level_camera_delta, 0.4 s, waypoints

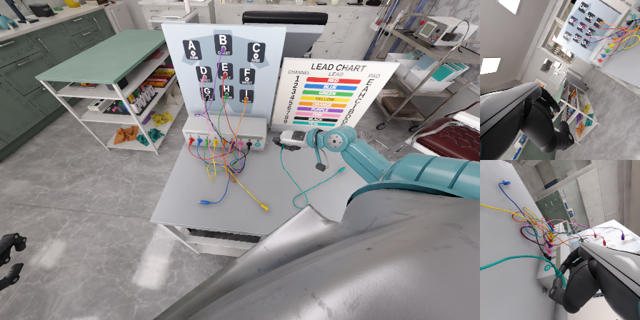R 172 476 443, -7 89 46, -91 -25 34, 1, tips 18 35 105, 19 58 107, 6 45 62. L -488 415 52, -25 83 49, -3 50 -87, 13, tips 18 -27 107, 17 -67 108, 7 -43 74. Base. Head -33 52. Camera 597, 0 79 62, 100 0 0

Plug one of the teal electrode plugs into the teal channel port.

R421565528498475511499t502519490i504482488m500500501 L499500499500501501499t500500500i500500500m500500500 B500500500 E500500
